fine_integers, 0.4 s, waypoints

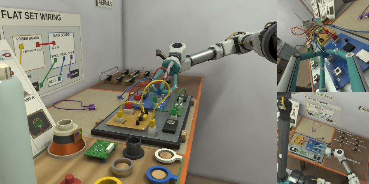R 501 -100 815, 3 92 -38, 29 -37 -88, 10, tips 0 -7 199, 16 10 202, -8 2 200. Base. Camera 315 671 1042, 32 -90 -29, -94 -34 1
50070,-10019,81538,-19496,-2672,-2168,979,0,-717,19935,1558,998,20182,-788,231,19972,0,0,0

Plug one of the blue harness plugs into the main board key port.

50065,-10110,81418,-19423,-2788,-2392,0,0,-637,19888,36,250,19637,541,415,19567,-46,-17,-7
